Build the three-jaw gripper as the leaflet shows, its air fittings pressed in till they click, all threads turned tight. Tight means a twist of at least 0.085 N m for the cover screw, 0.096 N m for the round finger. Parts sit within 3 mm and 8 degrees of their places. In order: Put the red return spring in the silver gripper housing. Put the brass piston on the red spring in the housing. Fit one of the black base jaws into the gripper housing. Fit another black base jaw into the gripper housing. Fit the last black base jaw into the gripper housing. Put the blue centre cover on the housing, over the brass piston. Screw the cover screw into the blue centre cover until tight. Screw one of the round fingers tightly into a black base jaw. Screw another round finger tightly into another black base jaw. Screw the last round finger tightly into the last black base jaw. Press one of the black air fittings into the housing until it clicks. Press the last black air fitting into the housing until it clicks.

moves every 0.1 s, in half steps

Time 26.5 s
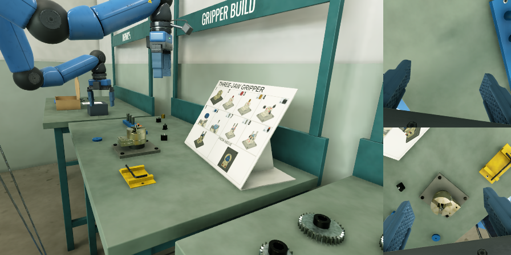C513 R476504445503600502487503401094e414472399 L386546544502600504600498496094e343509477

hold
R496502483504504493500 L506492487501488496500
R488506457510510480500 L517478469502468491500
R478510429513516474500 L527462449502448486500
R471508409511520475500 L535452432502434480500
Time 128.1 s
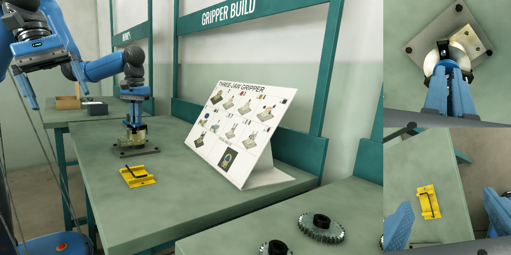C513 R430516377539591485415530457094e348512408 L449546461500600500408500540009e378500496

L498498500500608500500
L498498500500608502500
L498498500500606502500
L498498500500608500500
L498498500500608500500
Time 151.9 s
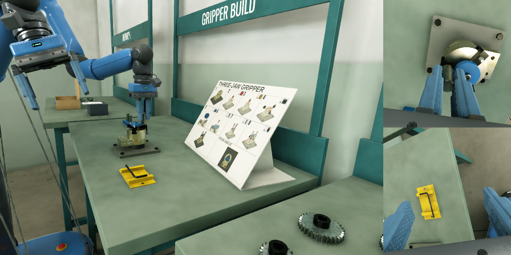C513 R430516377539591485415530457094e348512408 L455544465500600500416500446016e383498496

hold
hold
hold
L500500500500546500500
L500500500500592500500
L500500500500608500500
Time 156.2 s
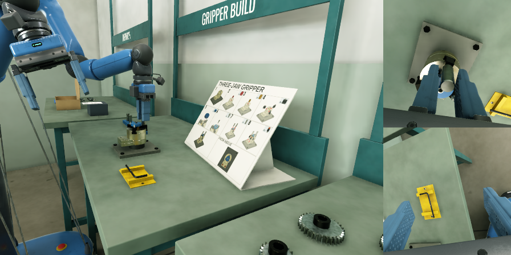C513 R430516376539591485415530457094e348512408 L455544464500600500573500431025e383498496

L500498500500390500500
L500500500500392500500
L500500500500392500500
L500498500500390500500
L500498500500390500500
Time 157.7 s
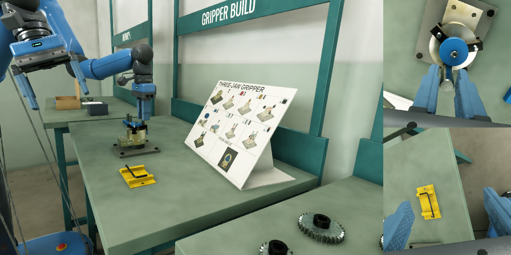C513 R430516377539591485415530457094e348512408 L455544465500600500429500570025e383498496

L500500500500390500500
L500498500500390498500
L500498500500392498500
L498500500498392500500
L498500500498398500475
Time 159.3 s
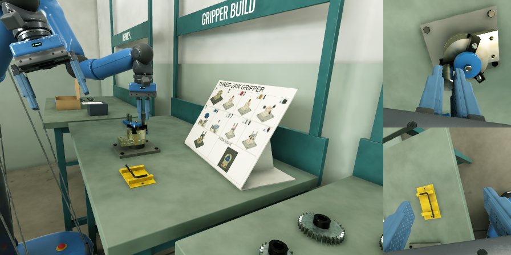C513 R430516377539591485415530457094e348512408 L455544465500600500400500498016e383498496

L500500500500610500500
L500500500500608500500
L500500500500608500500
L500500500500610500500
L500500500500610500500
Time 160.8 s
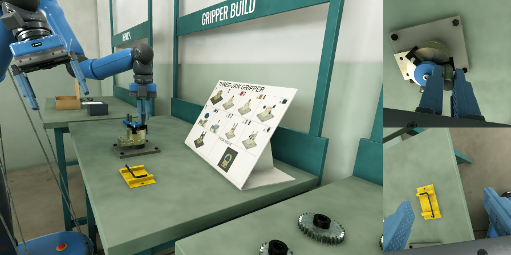C513 R430516377539591485415530457094e348512408 L455544464500600500600500503016e383498496

L498500500500608500500
L500500500500610500500
L500500500500610500500
L500500500500608500500
L500500500500610500500
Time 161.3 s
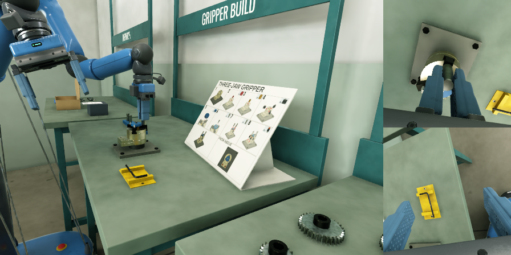C513 R430516377539591485415530457094e348512408 L455544464500600500554500416016e383498496

L500502500500610500500
L500502500500602500510
L500502500500566500509
L500500500500526500500
hold
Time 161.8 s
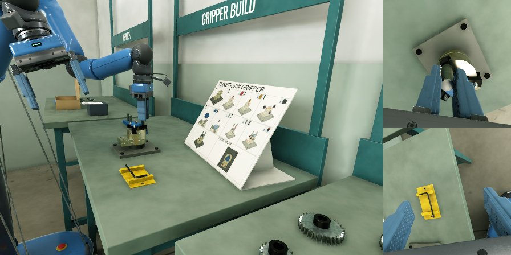C513 R430516377539591485415530457094e348512408 L455544464500600500484500401026e383498496

L500500500
hold
hold
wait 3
L500500500500454500500
L500500500500408500500
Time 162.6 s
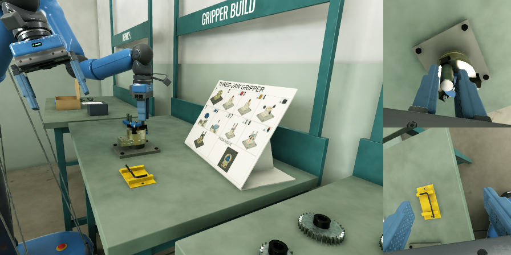C513 R430516376539591485415530457094e348512408 L455544464500600500498500400025e383498496

L498500500500392500500
L498498500500390500500
L500498500500390500500
L500500500500390500500
L500500500500392500500
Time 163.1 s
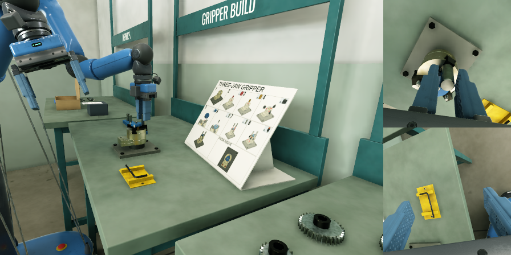C513 R430516377539591485415530457094e348512408 L455544464500600500585500448025e383498496

L500500500500392500500
L500500500500390500500
L500500500500390500500
L500498500500390500500
L500498500500392500500
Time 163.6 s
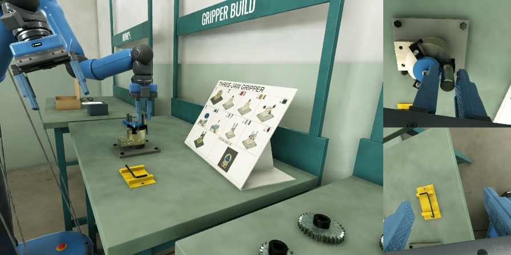C513 R430516377539591485415530457094e348512408 L455544464500600500588500547025e383498496

L500500500500392500500
L500500500500390500500
L500500500500390500500
L500498500500390500500
L500498500500392500500
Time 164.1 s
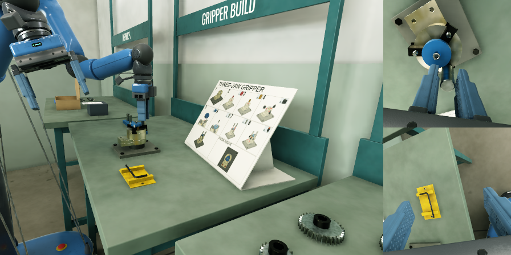C513 R430516377539591485415530457094e348512408 L455544464500600500504500600025e383498496

L500500500500392500500
L500500500500390500500
L500500502500390500500
L500500502500392500500
L500500500500392500500
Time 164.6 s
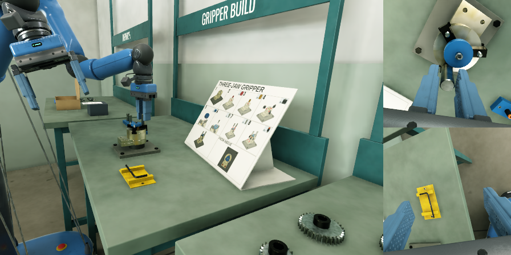C513 R430516376539591485415530457094e348512408 L455544465500600500416500554025e383498496

L498498500500390500500
L498498500500390500500
L500500500500390500500
L500500500500398498475
L500500500500436498500
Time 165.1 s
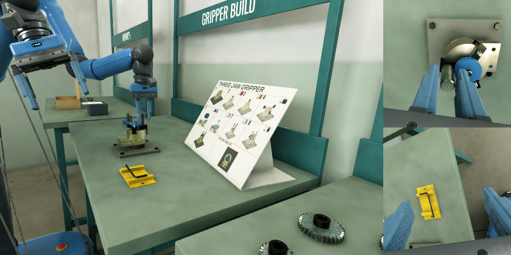C513 R430516376539591485415530457094e348512408 L455544465500600500410500456025e383498496

L498500500500474500500
hold
hold
hold
hold
L500500500500546500500
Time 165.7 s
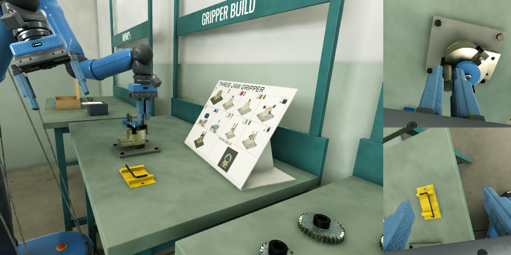C513 R430516376539591485415530457094e348512408 L455544465500600500416500446016e383498496

L500500500500592500500
L500500502500608500500
L500500502500610500500
L500500502502610500500
L500500500502610500500
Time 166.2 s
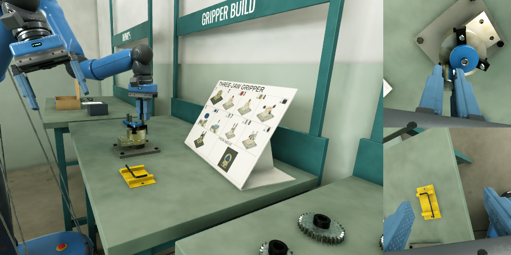C513 R430516376539591485415530457094e348512408 L455544464500600500408500539016e383498496

L500500500500610500500
L500500500500610500500
L502500500500608500500
L502500500502608500500
L500500500502610500500
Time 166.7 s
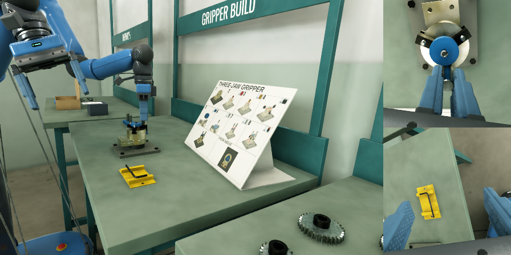C513 R430516377539591485415530457094e348512408 L456544465500600500487500599016e383498496

L500500500500610500500
L500500500500610500500
L500500500500610500500
L500500500500608500500
L500500498500608500500
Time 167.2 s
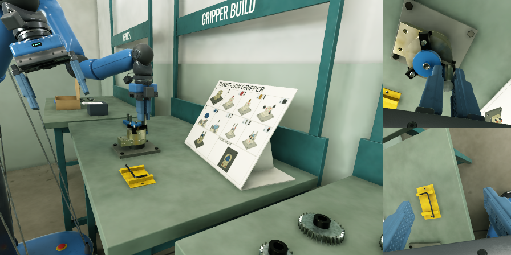C513 R430516377539591485415530457094e348512408 L455544465500600500579500561016e383498496

L500500498500610500500
L498500498500610500500
L498500498500610500500
L498500500498610500500
L500500500498610500500
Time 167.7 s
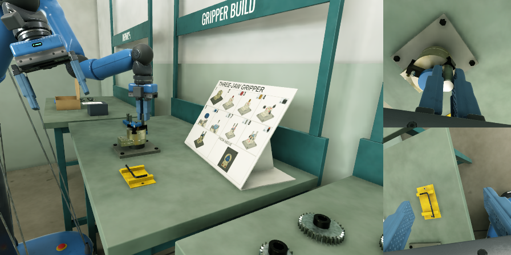C513 R430516377539591485415530456094e348512408 L455544464500600500593500462016e383498496

L500500500500610500500
L500500500500608500500
L500500500500610500500
L500500500500610500500
L500500500500602500510
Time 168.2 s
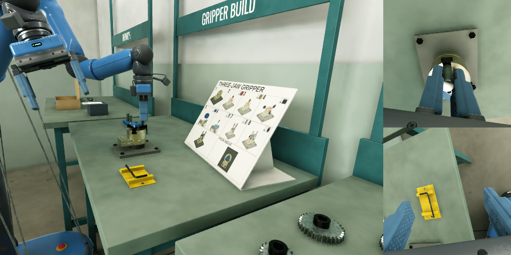C513 R430516377539591485415530457094e348512408 L455544464500600500514500401016e383498496

L500500500500566500509
L500500500500526500500
hold
hold
hold
hold
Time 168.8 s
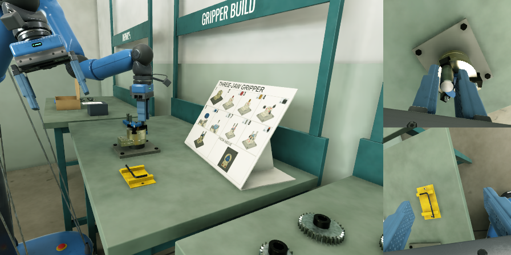C513 R430516376539591485415530457094e348512408 L455544464500600500484500401025e383498496

hold
L498500500500454500500
L498500500500408500500
L500498500500392500500
L500498500500392500500
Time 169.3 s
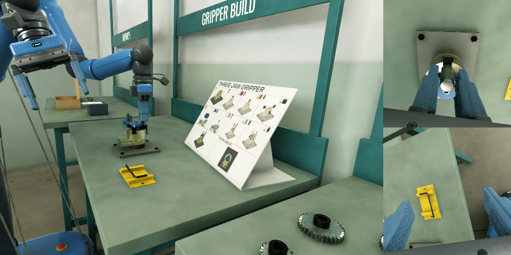C513 R430516376539591485415530457094e348512408 L455544464500600500548500412025e383498496

L500500500500390500500
L500500500500390500500
L500500500500390500500
L500500500500390500500
L500500500500390500500
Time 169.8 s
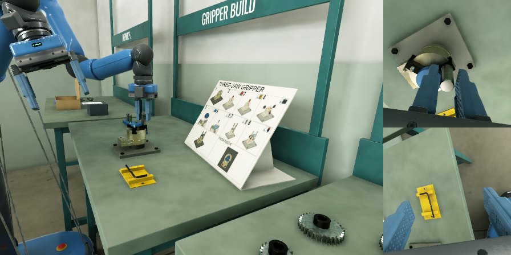C513 R430516377539591485415530457094e348512408 L455544464500600500600500497025e383498496

L500498500500392500500
L500498500500392500500
L500500500500390500500
L500500500500390500500
L500500500500390500500
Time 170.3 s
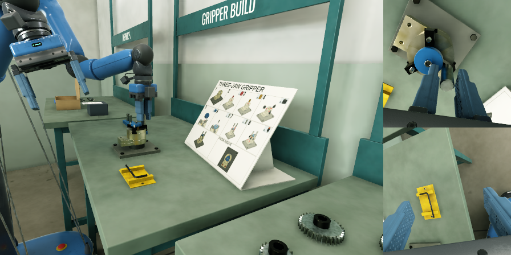C513 R430516376539591485415530457094e348512408 L455544464500600500553500585025e383498496

L500500500500392500500
L500500500500392500500
L500498500500390500500
L500498500500390500500
L500498500500390500500
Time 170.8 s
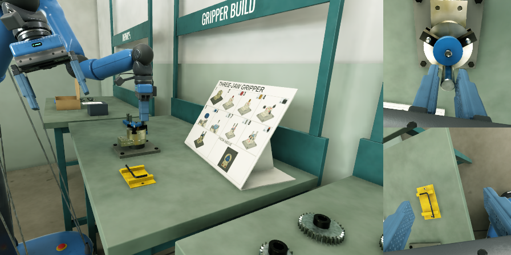C513 R430516376539591485415530457094e348512408 L456544464500600500454500589025e383498496

L500500502500390500500
L500500502500392500500
L498500500500392500500
L498500500500390500500
L500500500500390500500
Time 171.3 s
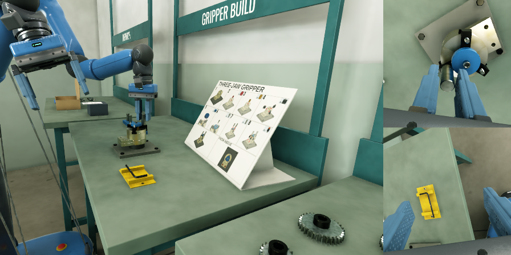C513 R430516377539591485415530457094e348512408 L455544465500600500400500505025e383498496

L500498500500390500500
L500498500500398500475
L498500500500436500500
L500500500500474500500
hold
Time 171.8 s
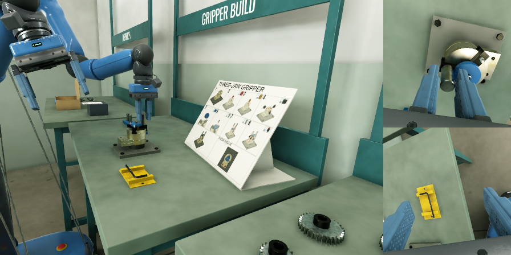C513 R430516377539591485415530457094e348512408 L455544465500600500416500446021e383498496

hold
hold
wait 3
L498500500500546500500
L498500500500592500500
L500500500500608500500
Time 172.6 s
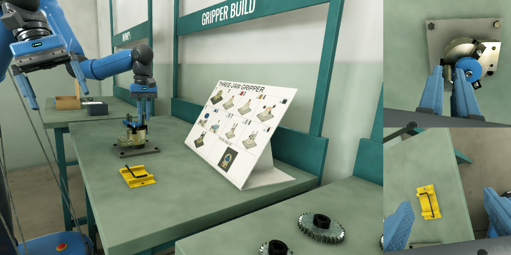C513 R430516377539591485415530457094e348512408 L455544464500600500403500478016e383498496

L500500502500610500500
L500500502500610500500
L500500500500610500500
L500500500500610500500
L500500500500610500500
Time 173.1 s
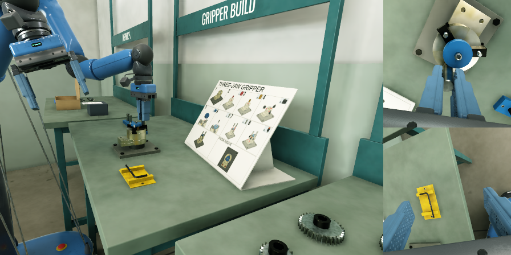C513 R430516376539591485415530457094e348512408 L455544464500600500432500573016e383498496

L502500500500608500500
L502498500500608500500
L500498500500610500500
L500498500500610498500
L500498498500610498500
